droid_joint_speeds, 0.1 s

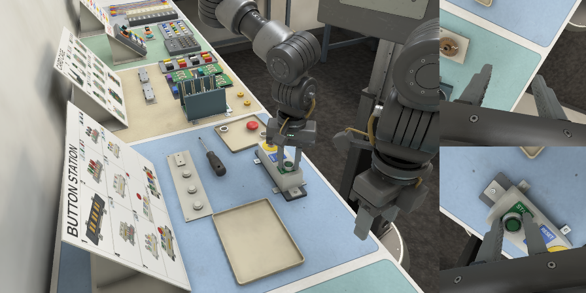R joints 82 -5 -109 93 -72 -9 148, 414 24 77, 0 0 -100, 65 -76 0, 28. L joints 100 40 -116 110 -69 1 -117, 486 293 171, 0 0 -100, -100 10 0, 56. Torso joints 864. Base. Camera 862 434 617, -41 -67 -62, -82 57 -8

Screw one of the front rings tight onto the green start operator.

[-0.06, 0.05, 0.06, 0.09, -0.02, -0.15, 0.44, 0.61, 0.00, -0.01, 0.00, 0.00, 0.00, 0.00, 0.00, 0.49, 0.002, 0.000, 0.000, 0.00]
